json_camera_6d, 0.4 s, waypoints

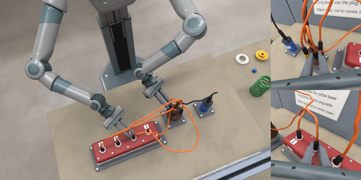R -19 243 1114, 67 70 23, -64 71 -31, 17. L 185 83 1171, 63 70 34, -63 71 -31, 17. Base. Camera 1260, -7 -44 -90
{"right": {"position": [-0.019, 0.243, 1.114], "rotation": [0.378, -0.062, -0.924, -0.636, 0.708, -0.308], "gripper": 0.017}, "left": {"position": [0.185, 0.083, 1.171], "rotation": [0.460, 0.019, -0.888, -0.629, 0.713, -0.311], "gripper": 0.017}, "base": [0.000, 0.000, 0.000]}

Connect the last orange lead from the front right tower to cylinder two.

{"right": {"position": [-0.018, 0.248, 1.127], "rotation": [0.401, -0.031, -0.916, -0.635, 0.711, -0.302], "gripper": 0.000}, "left": {"position": [0.187, 0.089, 1.183], "rotation": [0.477, 0.054, -0.877, -0.635, 0.711, -0.302], "gripper": 0.000}, "base": [0.000, 0.000, 0.000]}
